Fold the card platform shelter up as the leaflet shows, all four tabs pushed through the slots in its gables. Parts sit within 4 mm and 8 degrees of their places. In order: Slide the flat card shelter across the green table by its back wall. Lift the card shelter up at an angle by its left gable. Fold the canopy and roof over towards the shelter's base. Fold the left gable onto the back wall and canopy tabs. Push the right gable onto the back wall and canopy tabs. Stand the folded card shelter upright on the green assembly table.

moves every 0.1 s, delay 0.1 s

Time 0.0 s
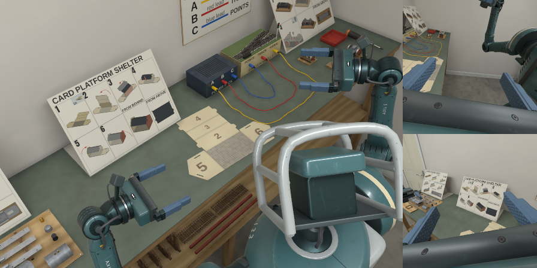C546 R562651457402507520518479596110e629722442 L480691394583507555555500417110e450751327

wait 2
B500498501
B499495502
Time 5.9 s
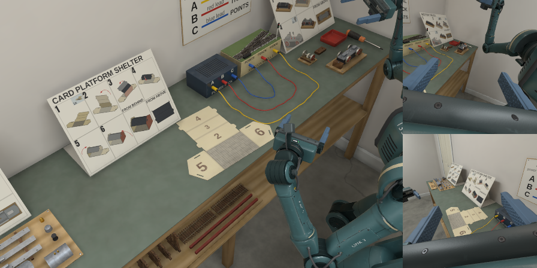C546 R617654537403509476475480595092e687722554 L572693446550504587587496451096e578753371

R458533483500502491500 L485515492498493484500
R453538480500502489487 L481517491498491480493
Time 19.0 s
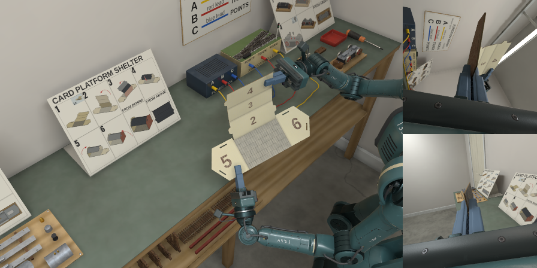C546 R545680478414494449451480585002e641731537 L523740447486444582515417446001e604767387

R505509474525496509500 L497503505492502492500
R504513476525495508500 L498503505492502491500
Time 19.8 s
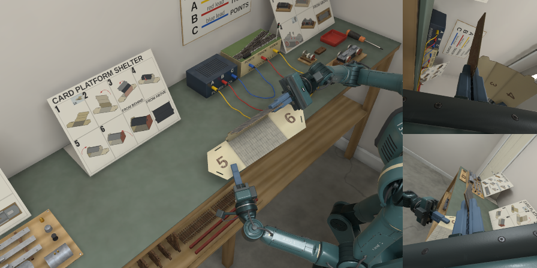C546 R549694462424515437453421538002e639719543 L521744451477471593487406468001e604767376

R498523503524491507500 L499503504493501491500
R497522507524490508500 L500503504492501492500
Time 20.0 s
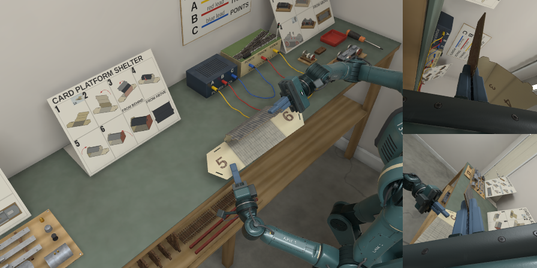C546 R549699462427522435455413521002e640716545 L521744452476478595480406473001e603766373

R497519509523489509500 L499502503492501493500
R496516510523489510500 L499501502493501496500
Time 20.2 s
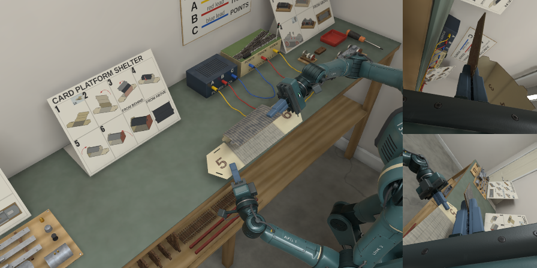C546 R548703464431528433460408503002e640713546 L520745453476485596475405479001e601765369

R496513509522489511500 L499500501492500500500
R497509508521489511500 L500499501491501505500
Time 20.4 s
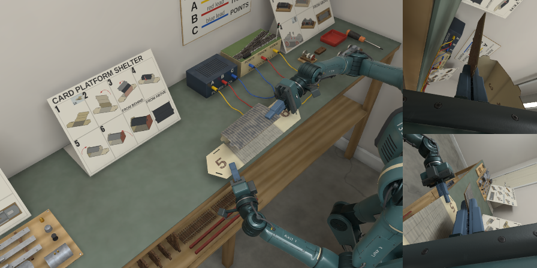C546 R547706466434533433468406486002e640711547 L520745453476491597474405485001e599764367

R497508507520490511500 L500498501489501509500
R498506505519491512500 L499495500488501514500
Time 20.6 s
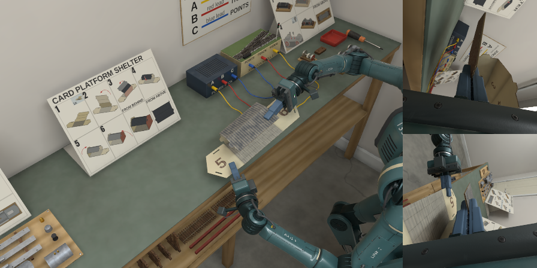C546 R547708467436538433477407470002e640710547 L520745453476497597480402492001e597763364

R499505504517492511500 L499494500487501519500
R500505504515493510500 L500493500486502522500
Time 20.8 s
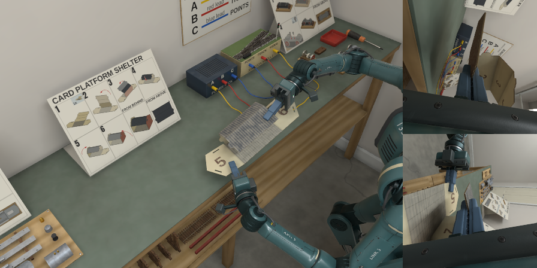C546 R547709468437541434486410458002e640709547 L520743453477503597493400501001e594761362

R500505503513494509500 L501493501485502523500e488491492
R500504503510496507500 L502493501485502523500
